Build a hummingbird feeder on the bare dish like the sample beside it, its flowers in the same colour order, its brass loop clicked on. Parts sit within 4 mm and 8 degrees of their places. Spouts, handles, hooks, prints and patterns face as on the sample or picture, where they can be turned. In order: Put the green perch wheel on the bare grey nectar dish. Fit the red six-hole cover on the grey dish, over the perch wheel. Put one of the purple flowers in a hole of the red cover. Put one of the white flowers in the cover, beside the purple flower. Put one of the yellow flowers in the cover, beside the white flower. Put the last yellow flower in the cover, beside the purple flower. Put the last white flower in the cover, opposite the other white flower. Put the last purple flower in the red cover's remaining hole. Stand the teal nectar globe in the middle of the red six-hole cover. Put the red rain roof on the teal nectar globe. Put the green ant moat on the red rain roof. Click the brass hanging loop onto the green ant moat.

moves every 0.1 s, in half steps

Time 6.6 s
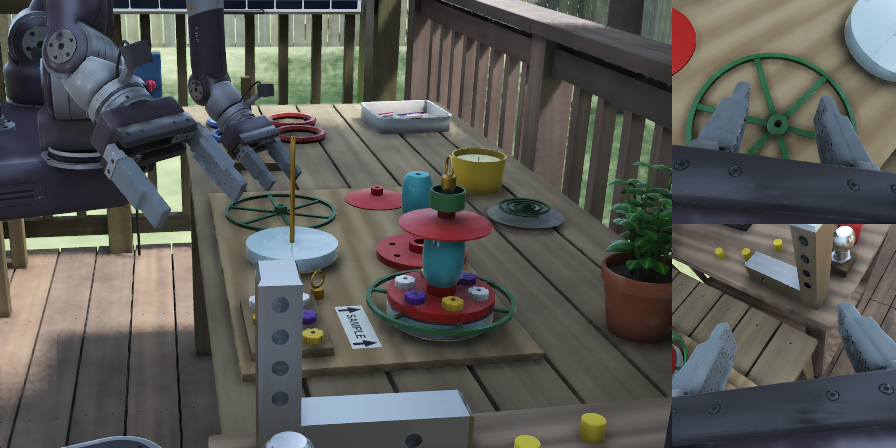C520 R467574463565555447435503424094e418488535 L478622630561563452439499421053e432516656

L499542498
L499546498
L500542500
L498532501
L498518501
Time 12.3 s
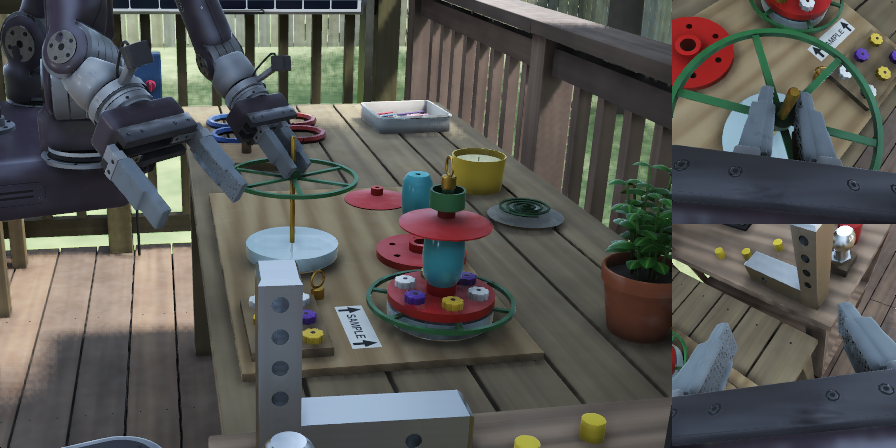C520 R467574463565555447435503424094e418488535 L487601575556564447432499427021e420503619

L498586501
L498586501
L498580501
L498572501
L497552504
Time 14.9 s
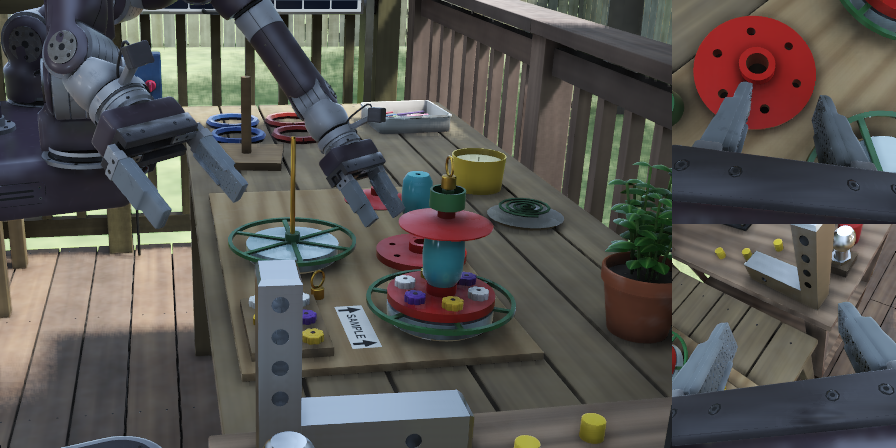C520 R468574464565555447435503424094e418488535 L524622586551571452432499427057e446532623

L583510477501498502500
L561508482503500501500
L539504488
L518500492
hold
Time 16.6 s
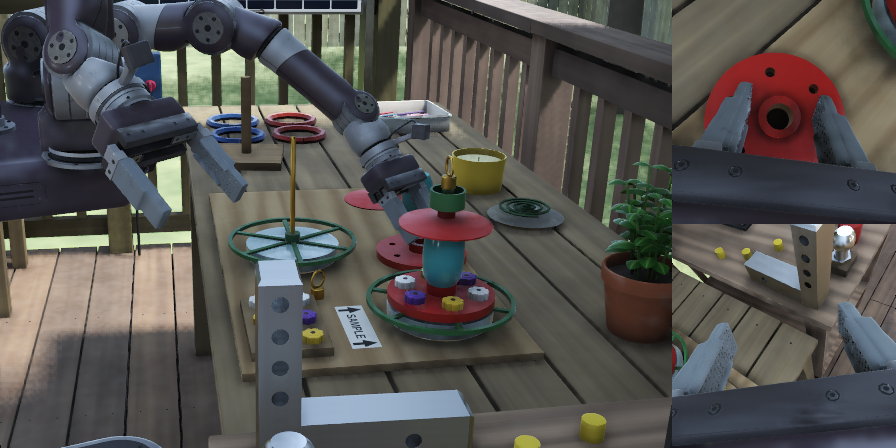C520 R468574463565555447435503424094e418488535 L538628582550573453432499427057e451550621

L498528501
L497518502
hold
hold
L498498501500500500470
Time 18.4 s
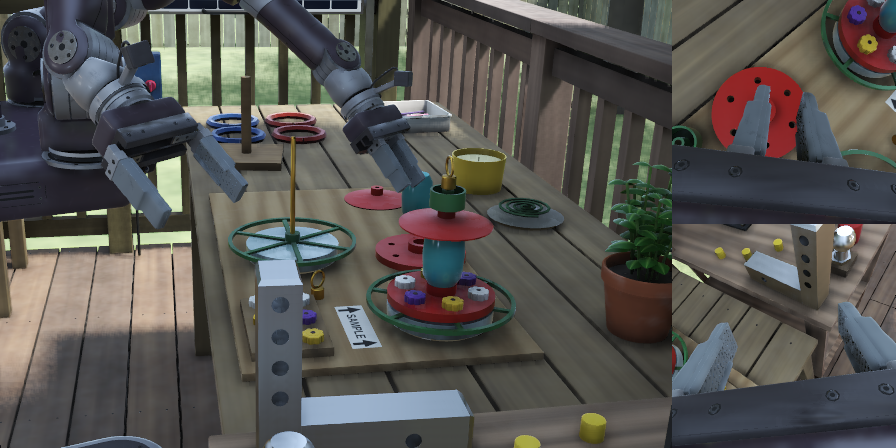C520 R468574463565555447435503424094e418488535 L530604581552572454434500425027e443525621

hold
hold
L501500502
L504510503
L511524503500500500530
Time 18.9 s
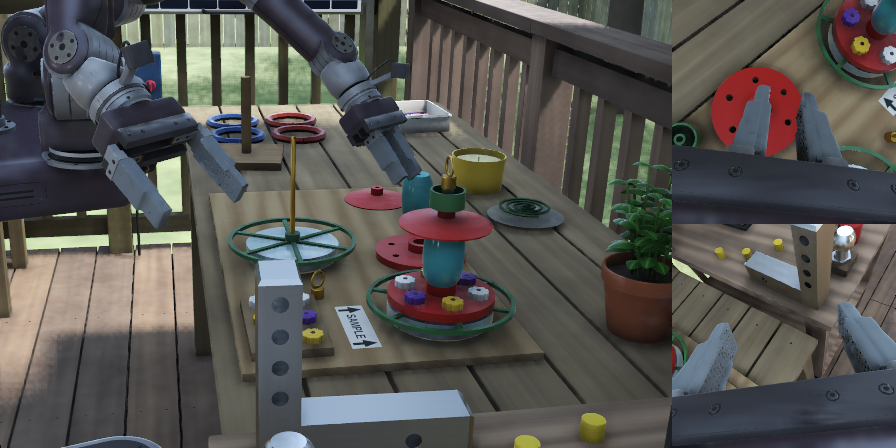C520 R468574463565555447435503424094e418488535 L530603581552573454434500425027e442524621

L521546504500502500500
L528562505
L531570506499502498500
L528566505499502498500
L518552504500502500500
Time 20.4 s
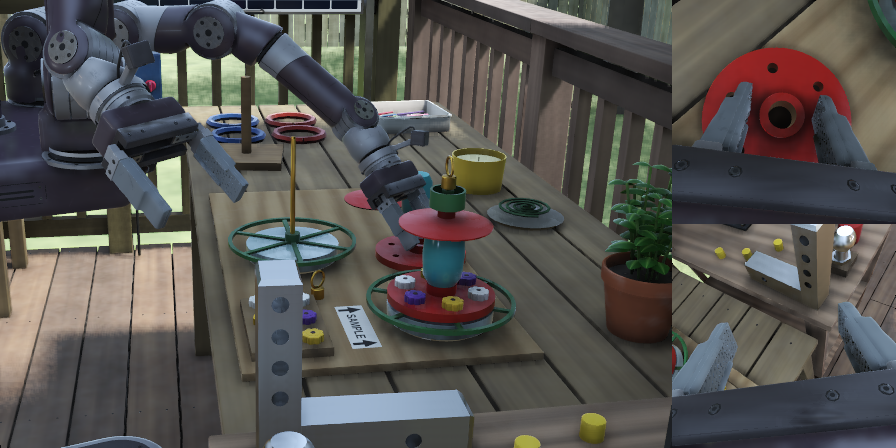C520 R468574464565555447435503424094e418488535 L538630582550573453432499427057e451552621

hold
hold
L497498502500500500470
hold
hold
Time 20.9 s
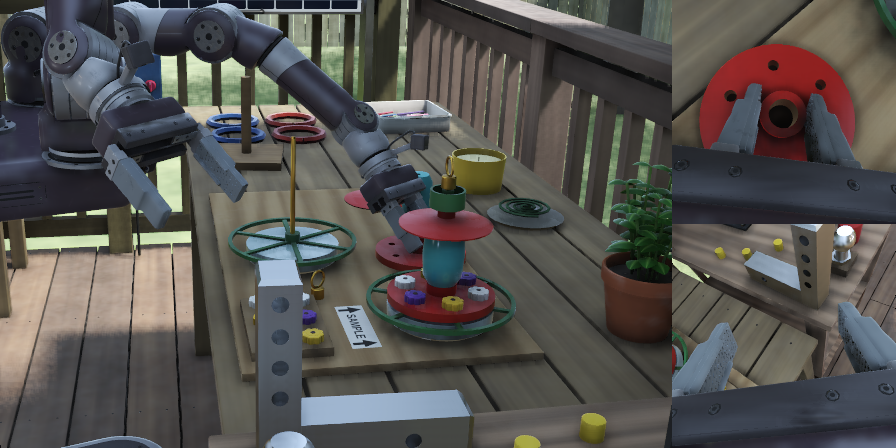C520 R468574463565555447435503424094e418488535 L538631582550573453432499427040e451553621

hold
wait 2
L497480499
L494458501
L486428499499498498500
L474410498500496500500
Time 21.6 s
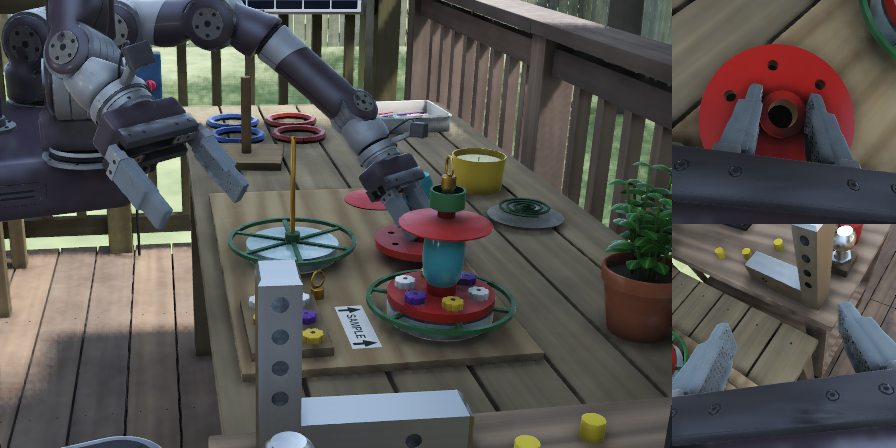C520 R468574464564555447435503424094e418488535 L537624582551572453433499426040e450545621

L464396497500496500500
L459394496500496500500
L454394496500496500500
L448396497500496500500
L440400495500496500500
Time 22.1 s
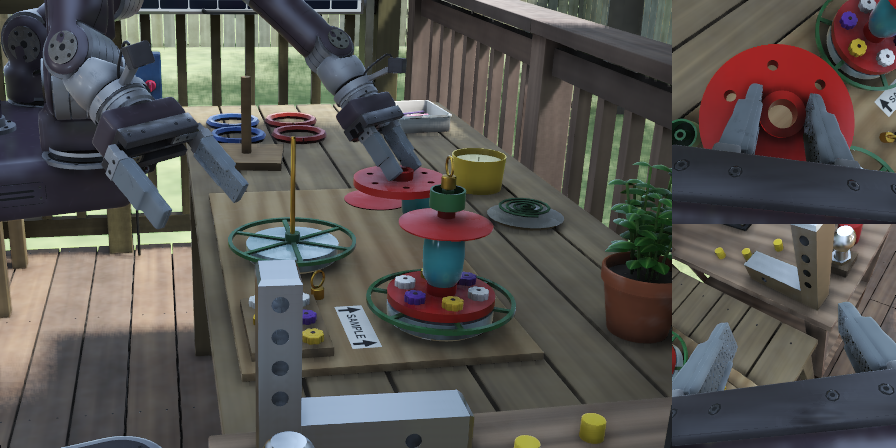C520 R468574463565555447435503424094e418488535 L527598580553572456436500423040e439519621

L434406493500496500500
L424414492500496500500
L417422491500496500500
L407436490500496500500
L400452489500496500500
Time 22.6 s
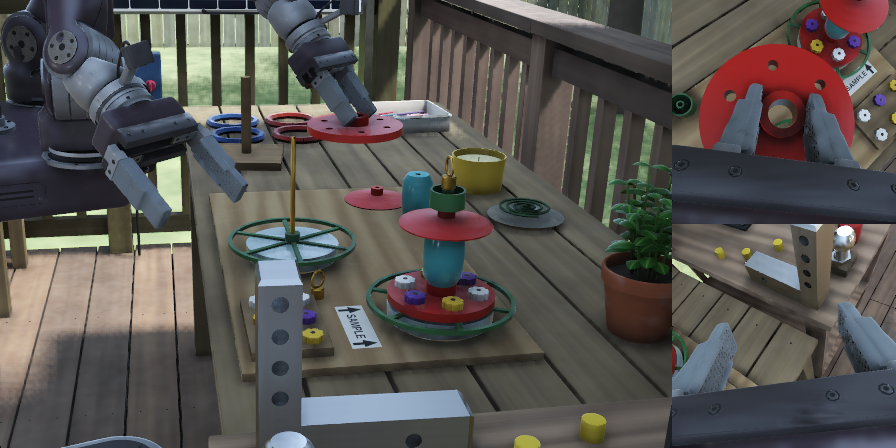C520 R468574463565555447435503424094e418488535 L508578578555572458439500421040e420498621

L400478489
L407500490501496502500
L428512494
L451516498
L475512500
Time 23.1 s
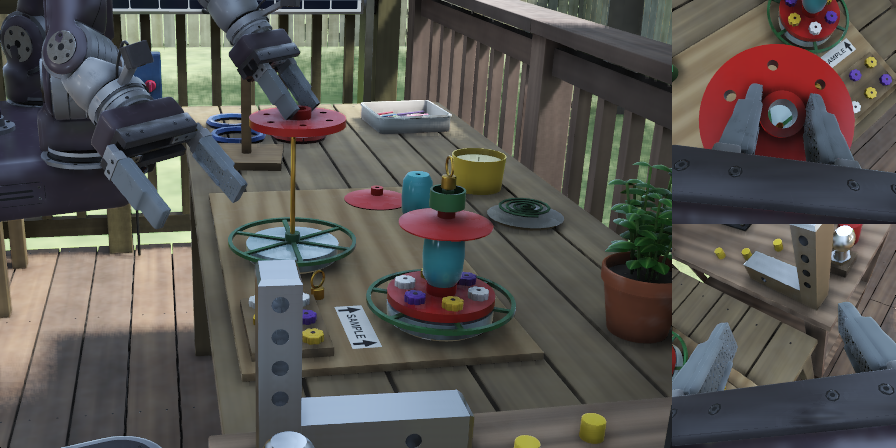C520 R467574463565555447435503424094e418488535 L488577575556573460441501419040e406491622

hold
hold
L499498503
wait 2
L499496503
hold
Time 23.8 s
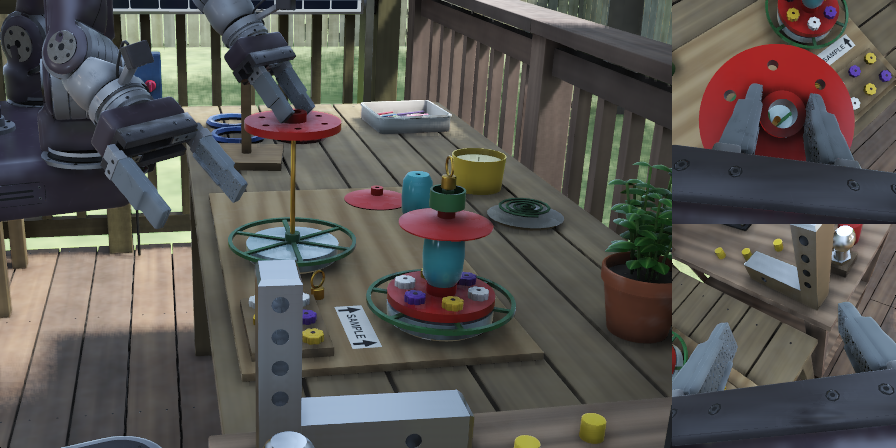C520 R467574463565555447435503424094e418488535 L487577575556573460441500419040e406491622

L499498503
hold
hold
L499504503497498499500
L499514503
L497520504e505512497
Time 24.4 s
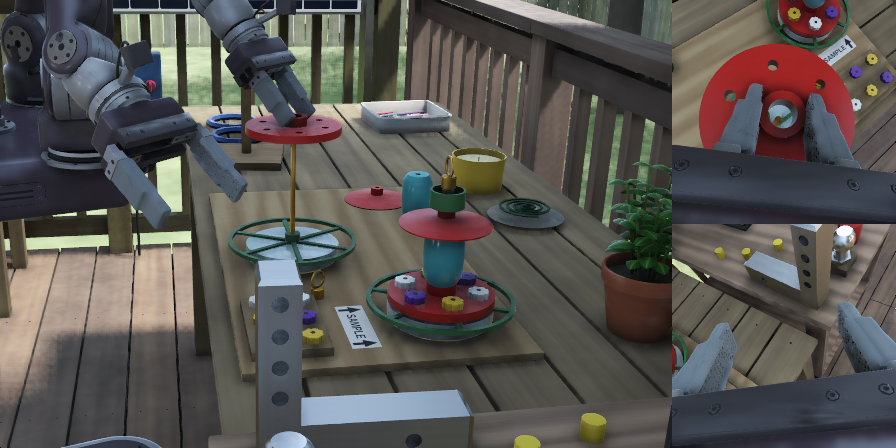C520 R467574463565555447435503424094e418488535 L487580575556572460442500419040e406493622

L497518504
L498522501
L498530501
L497548502
L497564504
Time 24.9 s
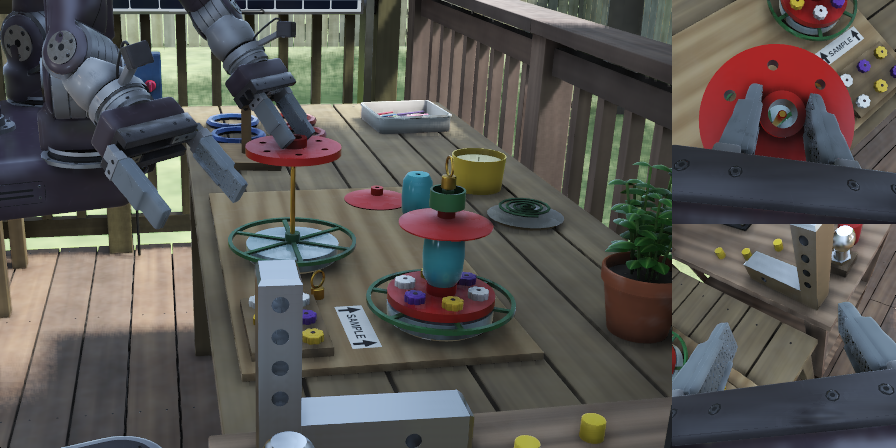C520 R467574463565555447435503424094e418488535 L487589575556572460442500419040e407499621

L497578504
L497584504
L497586504
L499582503
L498574501
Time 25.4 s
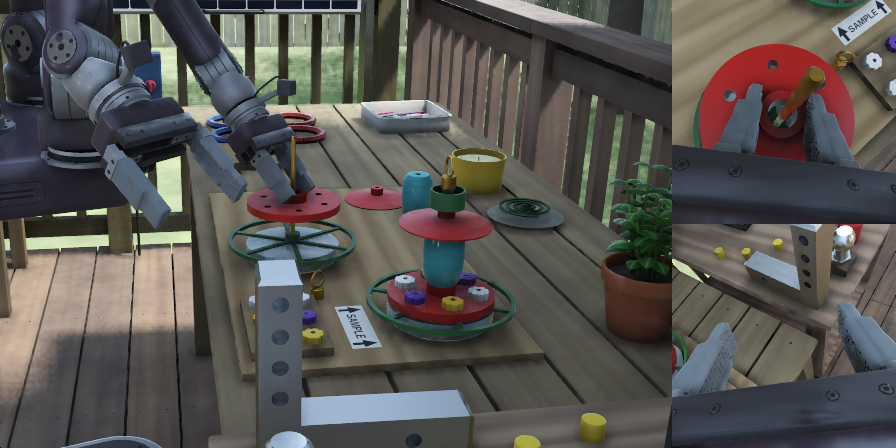C520 R467574463565555447435503424094e418488535 L487611576556572460442500419040e410518620

L497564502
L497546502
L497530502
L498520501
L500518500500500500514
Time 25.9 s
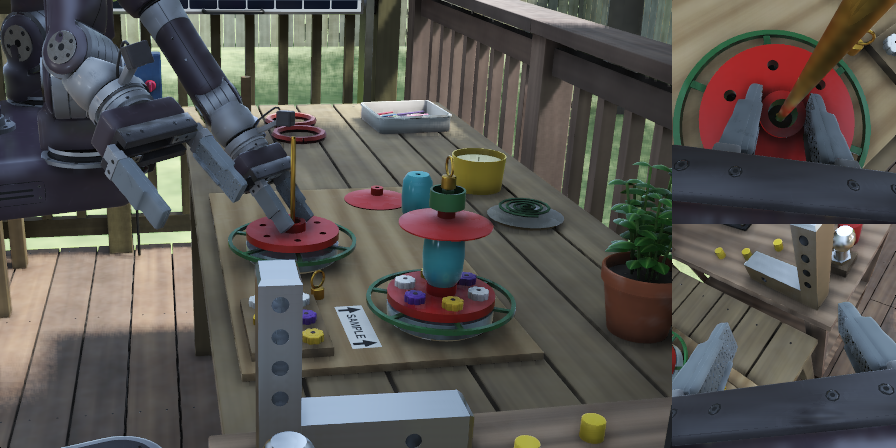C520 R467574463565555447435503424094e418488535 L486622576556572460442500419040e410529620

L500510500
L497504502
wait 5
L500500500
hold
hold
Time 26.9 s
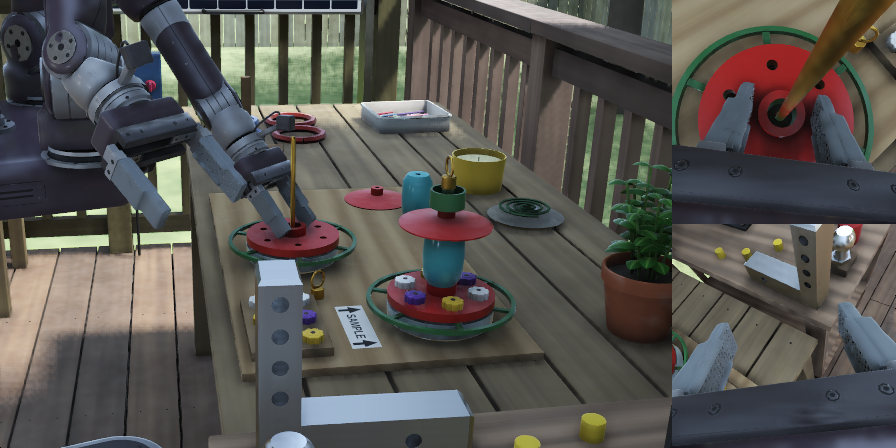C520 R467574463565555447435503424094e418488535 L486623576556572460442500419054e410531619

hold
Re500502500 L494490506e498486501
Re500504500 L486480512e493474504
Re500504500 L481470515e489466509
L486460512
L506440499500504500500
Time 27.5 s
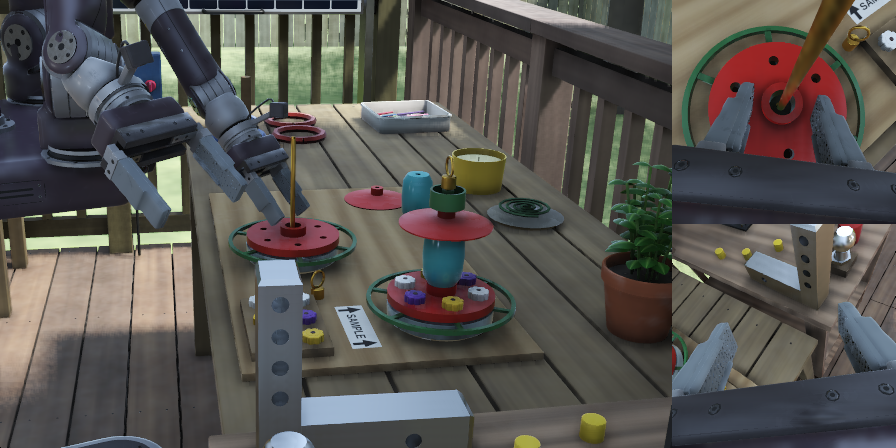C520 R467574463565555447435503424094e418488535 L484617578556572460442500419054e408524621

L529420482500506500500
L542410468500508500500
L545408457500508500500
L540414441500510500500
L538424424500510500500
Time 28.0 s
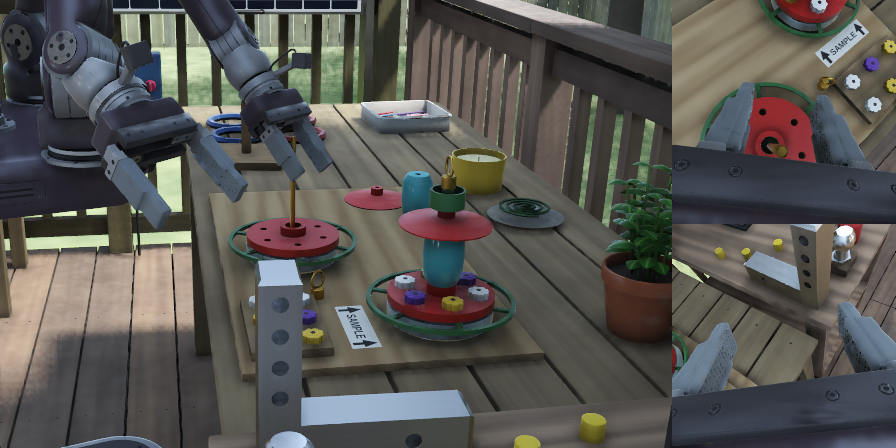C520 R468574463565555447435503424094e418488535 L493596569553573456436500423054e417506616

L529450408499508498500
L518478396499508498486
L504508392499508498500
L496532395499508498500
L491548402496508497500
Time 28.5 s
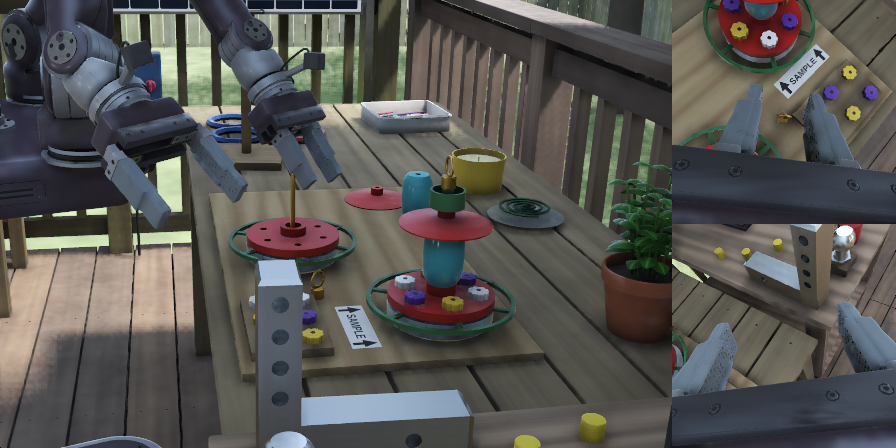C520 R468574463565555447435503424094e418488535 L496595543549574453431500428040e423509602

L490558407496510497500
L491566414497510499500
L491572418499508498500
L495574425499508498500
L497570433496508497500
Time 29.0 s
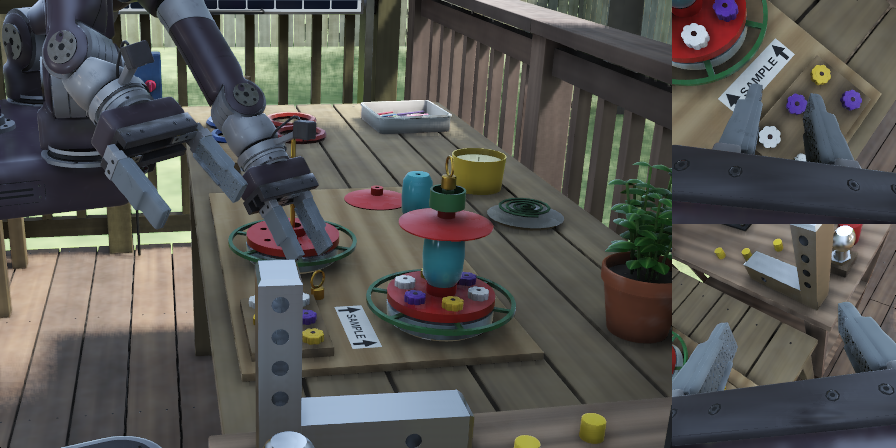C520 R467574463565555447435503424094e418488535 L493615522546574450426500433040e427528587

L502554451496506497500
L505532468497504499500
L506512483
hold
L501494497499500498500
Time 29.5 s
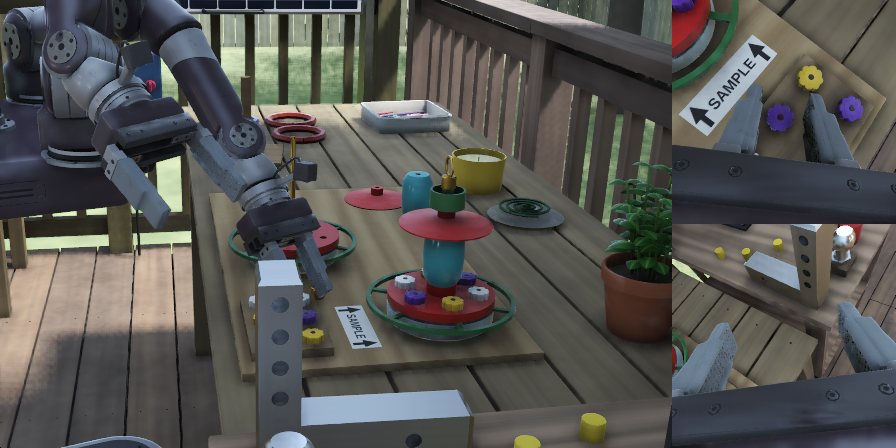C520 R467574463565555447435503424094e418488535 L494624514544573447423500436040e429539583

hold
hold
hold
hold
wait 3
L497510504
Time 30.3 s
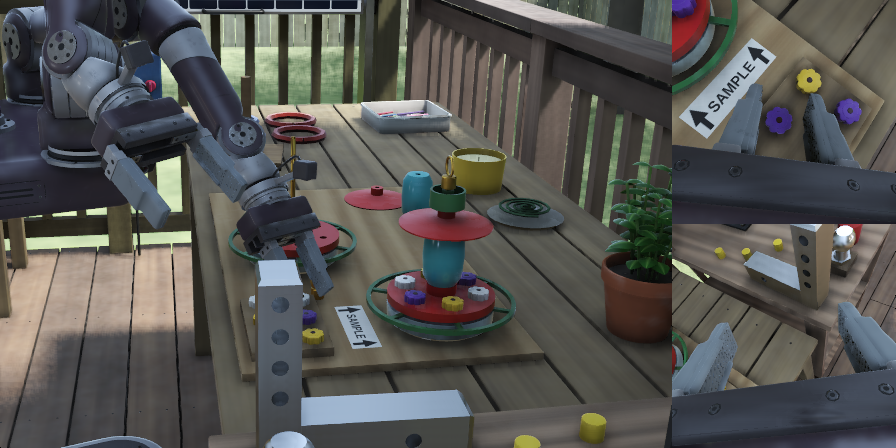C520 R467574463565555447435503424094e418488535 L494624514544572447423500436040e429539583

L498524505
L497532504
L497530504
L497518504
hold
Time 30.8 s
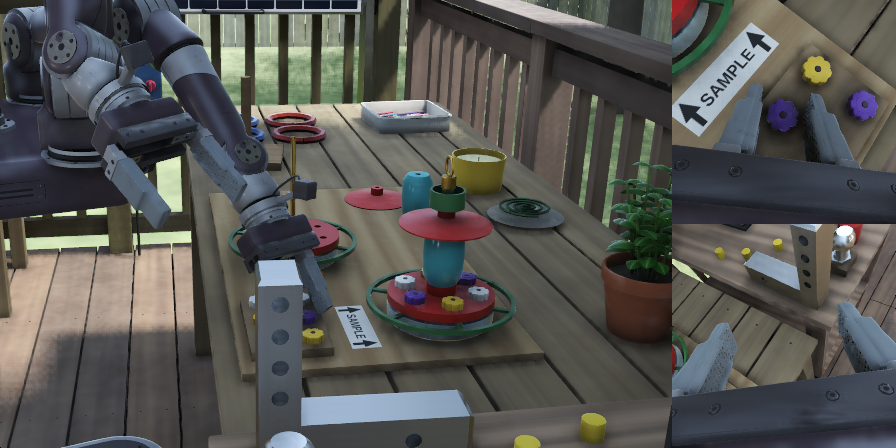C520 R467574463565555447435503424094e418488535 L494631514544573447423500436040e429545583

L499498503
L498498501500500500476
hold
hold
L497500504
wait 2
L497488504
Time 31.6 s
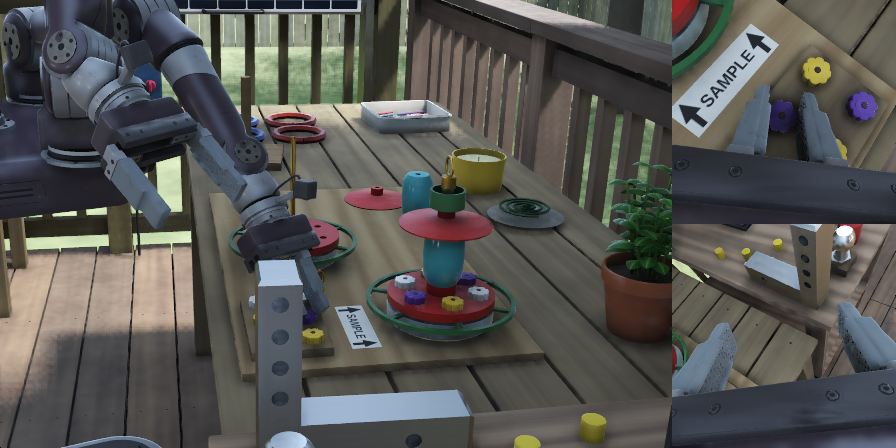C520 R467574463565555447435503424094e418488535 L494630514544573447423500436028e429545582

L497474504
L497462506
L495462512
L489464525
L482466537500502500500
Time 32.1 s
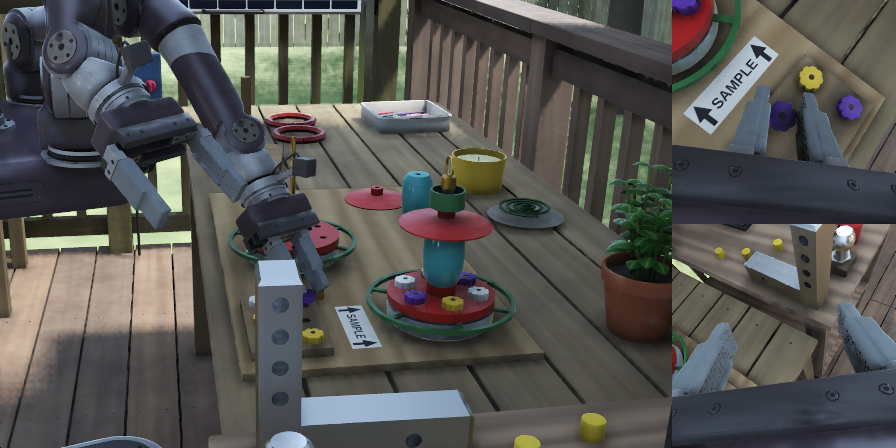C520 R467574463565555447435503424094e418488535 L493622516544573448423500436028e428537584

L478470547
L470470558500502500500e480456538
Re500502500 L459468575e469450551
L450468592500504500500
L447474598
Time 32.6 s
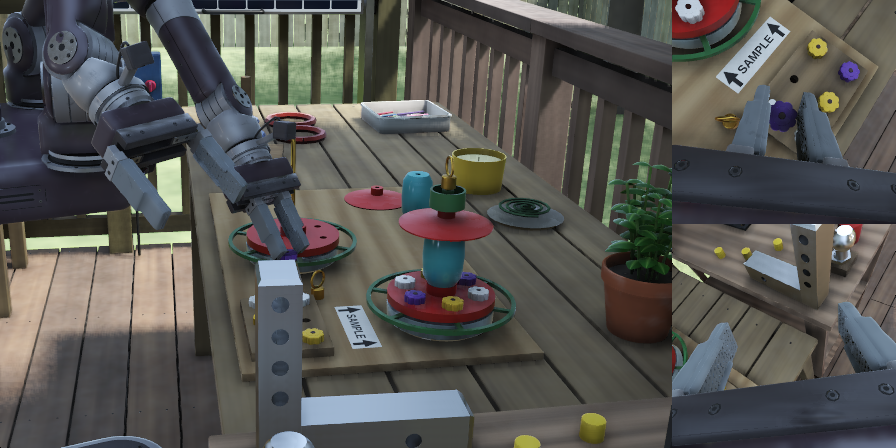C520 R468574463565555447435504424094e418488536 L485614532544572446422500437028e420525597

L451484601501504502500
L458496606
L470506606501504502500
L485514600501504502500
L498520586501504502500
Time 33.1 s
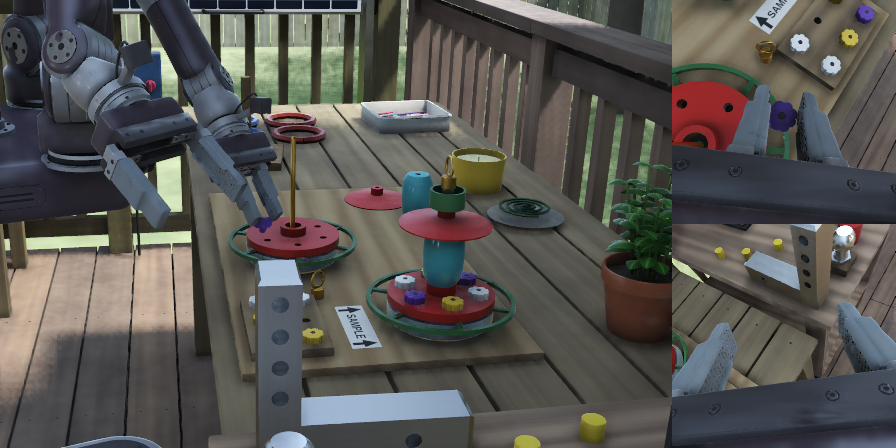C520 R467574463565555447435504424094e418488535 L476612558542572445420500440028e412519614

L505520563
L507514537
L503506517
hold
hold
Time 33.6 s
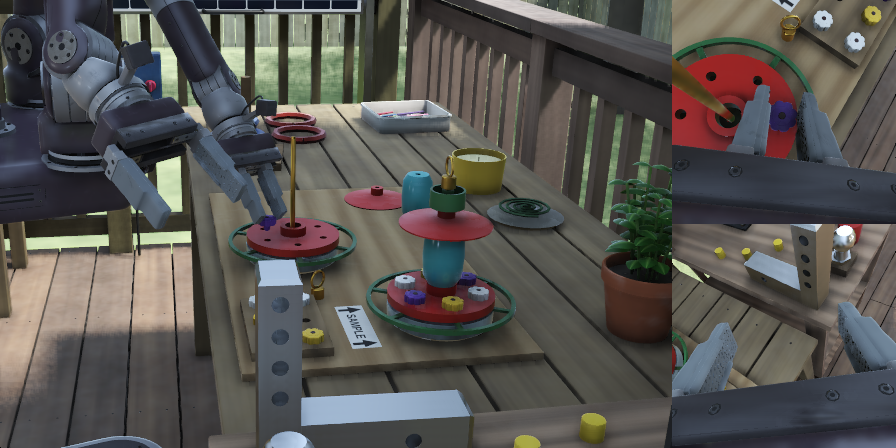C520 R467574463565555447435503424094e418488535 L477615567541573444420499441028e414519618

hold
L501510502
L501520502
L499522503
L499520503
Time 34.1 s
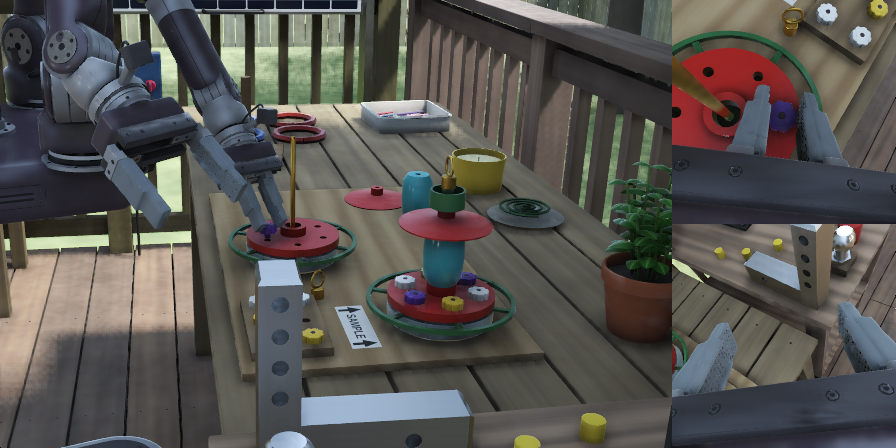C520 R467574463565555447435503424094e418488535 L477619567540573444419500441028e414522617

L498520501
L497520502
L495522503
L496522505
L496520505
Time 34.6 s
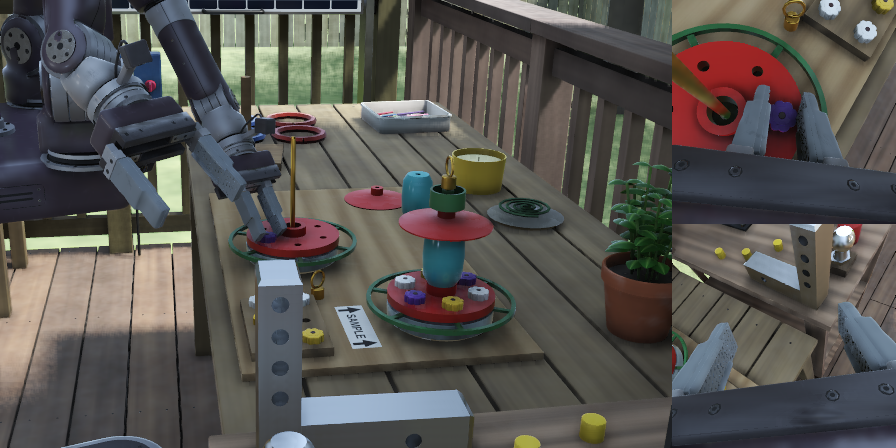C520 R467574463565555447435504424094e418488535 L477623567542571443420500441028e415526617

L496518505
L497506504
L497496504
hold
L499494503500500500510
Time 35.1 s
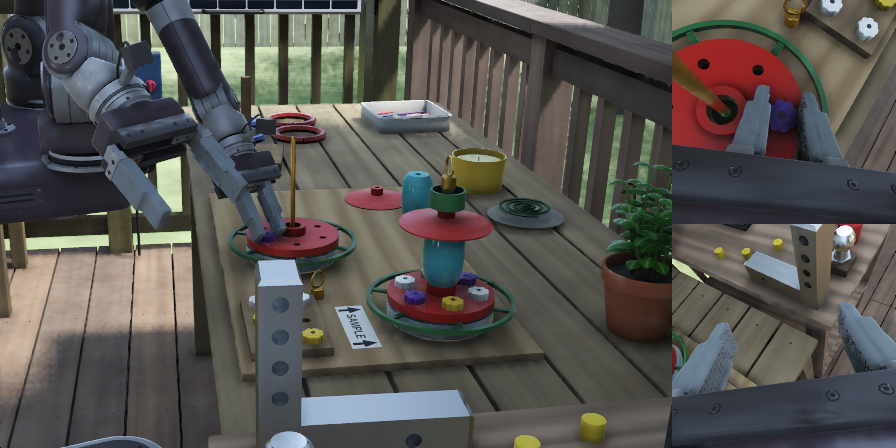C520 R468574463565555447435503424094e418488535 L476623567541573444420499441032e415525617

L500494500500500500507
L500494500
hold
hold
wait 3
L499486503
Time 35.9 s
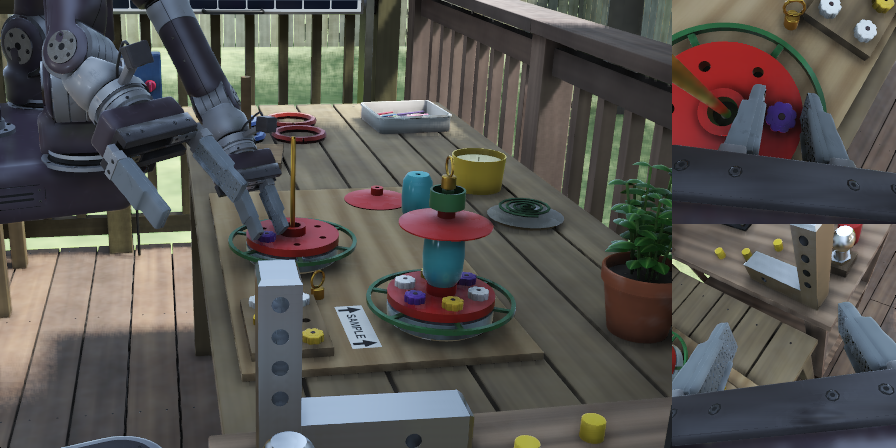C520 R467574463565555447435503424094e418488535 L477622567540573445420499441035e415524617

L498474501
L496464497
L490464490500504500505
L478468464500510500500
L466478434500516500500
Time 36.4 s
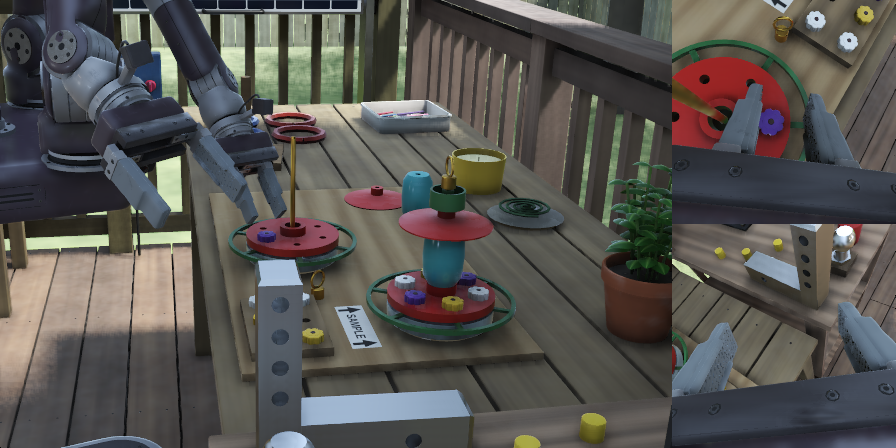C520 R467574464565555447435503424094e418488535 L475614563539573443418500443040e413518617

L475490411500518500500
L492500399500520500500
L507514398498522501500
L516526402498522501500
L518536412498520501500
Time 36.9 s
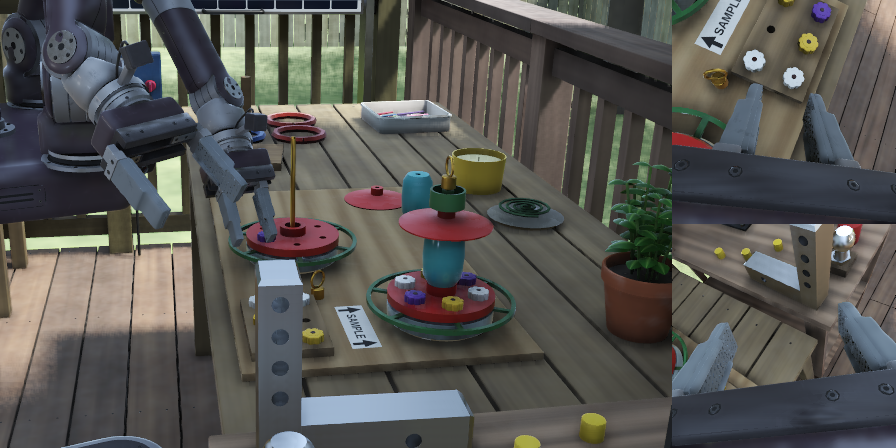C520 R467574463565555447435503424094e418488535 L474616538528573438409499459040e419523603

L516540425499516498500
L510534444499512498500
L506524465499508498500
L502512483497506499500
hold
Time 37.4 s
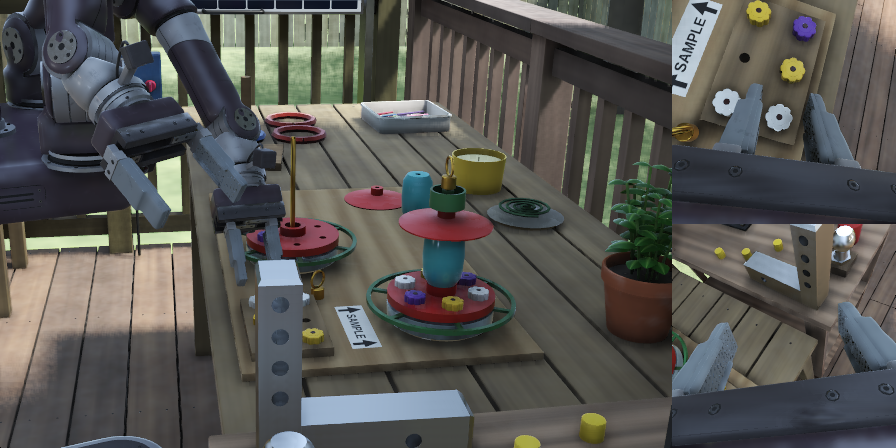C520 R467574463565555447435503424094e418488536 L476624525521573435405500468040e425533595

hold
hold
L501512502
L500526500
L498534501
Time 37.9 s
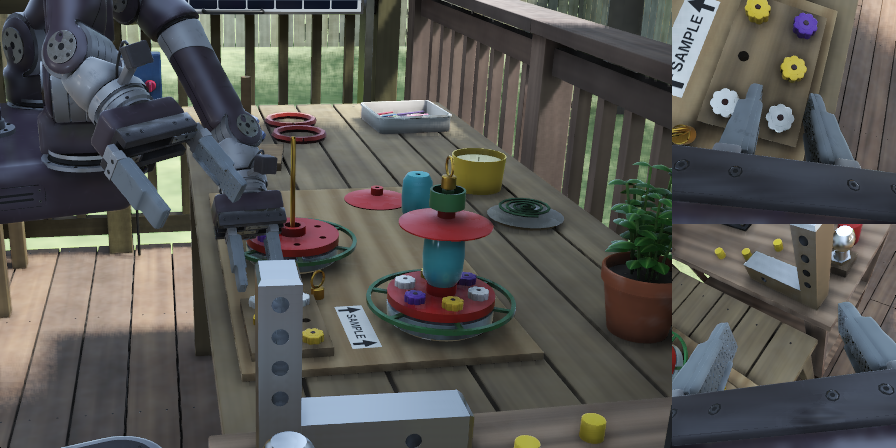C520 R467574463565555447435503424094e418488535 L476626525521573435405499469040e426536594

L499528503500498500500
L497518504
hold
hold
L499498503500500500476
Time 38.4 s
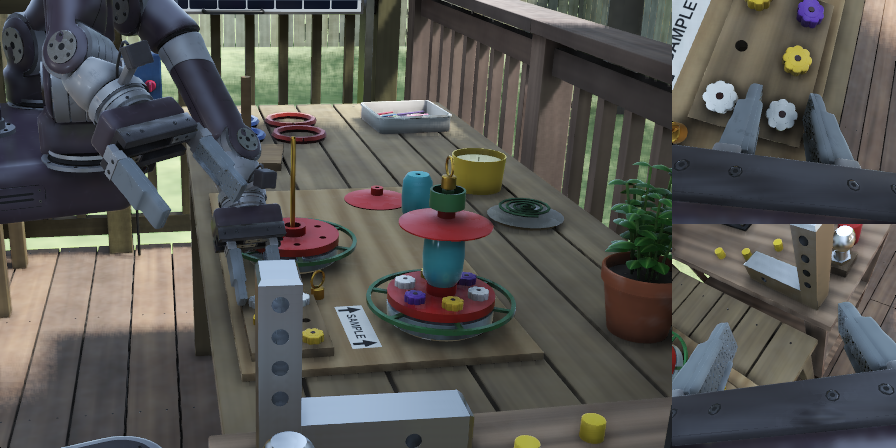C520 R467574463565555447435503424094e418488535 L476631525522573435405499468040e426539594

hold
hold
hold
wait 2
L498488501
L499474503
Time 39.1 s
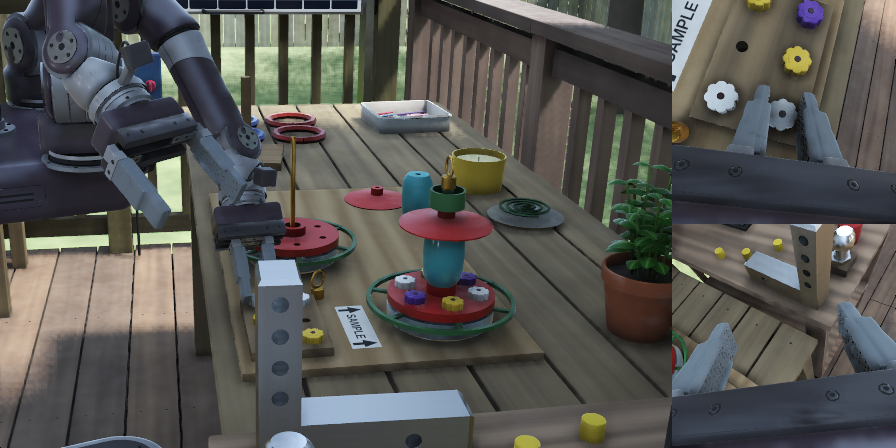C520 R467574463565555447435503424094e418488535 L476629525522573435405499468028e426538594

L497464504
L492462511500496500500
L482454533500486500500
L471452559500478500500
L471454585500472500500
